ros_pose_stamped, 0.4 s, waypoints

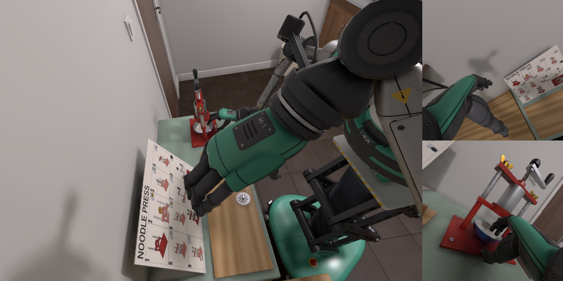R 469 -488 36, 62 -15 -77, 73 -27 63, 46, tips 19 21 124, 24 84 125, 4 81 125, -10 40 66, -21 39 59. L 514 152 561, 0 1 -100, -100 0 0, 96, tips 15 12 123, 21 -106 124, 4 -106 125, -13 -107 122, -28 -104 102. Base. Camera 553 306 837, -4 -66 -75, -98 17 -9
right_pose: {position: {x: 0.4691, y: -0.4884, z: 0.0357}, orientation: {x: 0.765, y: 0.549, z: 0.222, w: 0.254}}
right_gripper: {position: 0.0462}
right_thumb: {thumb_x: 0.0189, thumb_y: 0.0213, thumb_z: 0.1238}
right_index: {index_x: 0.0238, index_y: 0.0841, index_z: 0.1255}
right_middle: {middle_x: 0.0041, middle_y: 0.0811, middle_z: 0.1251}
right_ring: {ring_x: -0.0097, ring_y: 0.0404, ring_z: 0.0658}
right_little: {little_x: -0.0215, little_y: 0.0393, little_z: 0.0594}
left_pose: {position: {x: 0.5138, y: 0.1524, z: 0.5609}, orientation: {x: -0.707, y: 0.707, z: 0.002, w: 0.001}}
left_gripper: {position: 0.0960}
left_thumb: {thumb_x: 0.0151, thumb_y: 0.0120, thumb_z: 0.1231}
left_index: {index_x: 0.0211, index_y: -0.1057, index_z: 0.1242}
left_middle: {middle_x: 0.0040, middle_y: -0.1062, middle_z: 0.1253}
left_ring: {ring_x: -0.0125, ring_y: -0.1069, ring_z: 0.1215}
left_little: {little_x: -0.0281, little_y: -0.1044, little_z: 0.1022}
base: {forward: 0.0000, left: 0.0000, turn_left: 0.000}

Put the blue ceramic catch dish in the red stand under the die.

right_pose: {position: {x: 0.4089, y: -0.4732, z: 0.0793}, orientation: {x: 0.761, y: 0.565, z: 0.206, w: 0.245}}
right_gripper: {position: 0.0645}
right_thumb: {thumb_x: 0.0151, thumb_y: 0.0088, thumb_z: 0.1242}
right_index: {index_x: 0.0238, index_y: 0.0836, index_z: 0.1254}
right_middle: {middle_x: 0.0065, middle_y: 0.0887, middle_z: 0.1256}
right_ring: {ring_x: -0.0097, ring_y: 0.0401, ring_z: 0.0651}
right_little: {little_x: -0.0214, little_y: 0.0394, little_z: 0.0587}
left_pose: {position: {x: 0.5117, y: 0.1548, z: 0.5616}, orientation: {x: -0.707, y: 0.707, z: 0.001, w: 0.001}}
base: {forward: -0.0002, left: 0.0000, turn_left: 0.001}
